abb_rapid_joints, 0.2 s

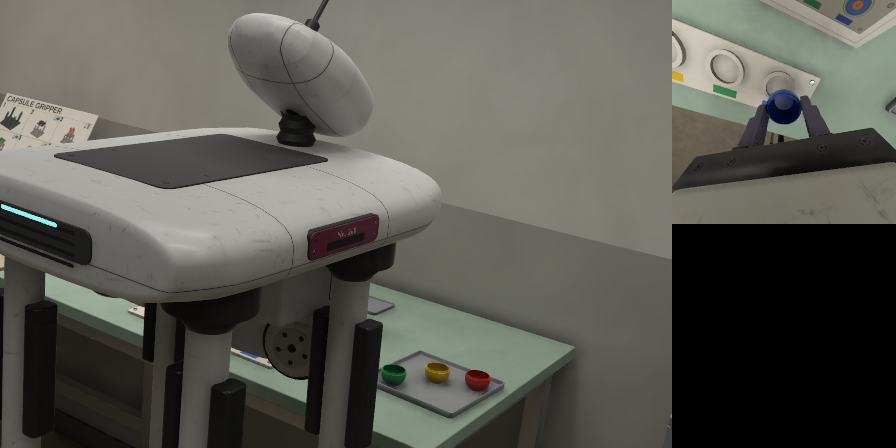R joints -104 94 79 117 81 99 132, 538 302 937, -1 -1 -100, 56 -83 0, 45. Torso joints 595. Base. Camera -848 -763 1610, 80 54 -26, 58 -81 10
MoveAbsJ [-104.0,93.5,78.8,117.2,81.2,98.6,131.7], vmax, fine, tool0;
g_MoveTo 45.2;
Set_torso [594.5];
Set_base [0.0,0.0,0.0];

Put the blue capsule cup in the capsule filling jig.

MoveAbsJ [-104.7,92.5,80.5,116.3,83.5,97.7,133.6], vmax, fine, tool0;
g_MoveTo 43.3;
Set_base [0.0,0.1,0.0];
